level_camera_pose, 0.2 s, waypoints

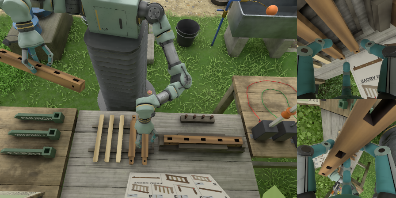R -440 679 554, 12 87 -48, 35 42 84, 44, tips 0 -36 147, 23 14 145, -22 14 145. L 5 1017 352, 0 94 -34, 100 0 -1, 68, tips 0 42 147, 36 -21 147, -37 -21 147. Base. Camera 1849, 2 86 51, 100 -3 0
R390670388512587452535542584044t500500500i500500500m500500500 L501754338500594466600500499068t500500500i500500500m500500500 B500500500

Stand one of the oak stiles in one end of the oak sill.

R390669388511587451535542584029t500518494i498489497m501488497 L501759338500594466600500499069 B500499500
